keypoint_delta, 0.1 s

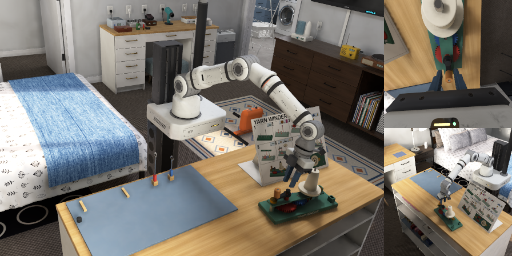R 439 803 1124, -19 98 -8, 41 0 -91, 28. Base. Camera 1811, 4 47 88, 100 -8 0

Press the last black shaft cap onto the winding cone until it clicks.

R466480494499500499499500499 B500500500
